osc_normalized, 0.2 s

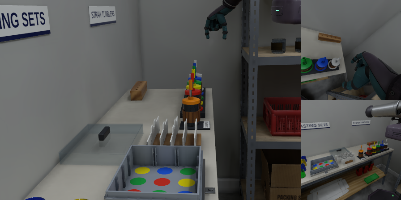R 337 -299 263, 0 0 -100, 80 -60 0, 48, tips 15 4 125, 15 89 125, 6 44 74, -10 40 66, -22 39 60. Base. Camera 373 1251 385, 16 -95 -25, -99 -16 -5

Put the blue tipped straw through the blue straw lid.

done
